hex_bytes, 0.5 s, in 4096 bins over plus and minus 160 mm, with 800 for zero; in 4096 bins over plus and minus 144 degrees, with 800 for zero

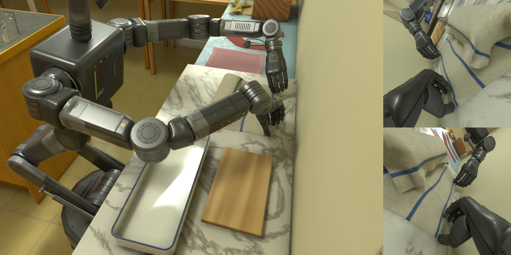R 259 651 764, 35 94 -5, 32 -7 94, 37, tips 12 11 124, 21 64 125, 4 62 125, -12 62 122, -28 64 109. L 329 652 989, 32 94 -15, 28 6 96, 27, tips 12 -20 124, 21 -62 125, 4 -62 125, -12 -62 122, -27 -71 110. Base. Camera 1528, 0 65 76, 100 0 0

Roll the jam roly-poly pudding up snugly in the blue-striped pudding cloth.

80D85180C7F47FD808D668008008007FF79B80180078E80280079B8017FF7998018037AE80580C7FF7F8E848027C17F57FE85580A8008658028008658017FF87E801800800800
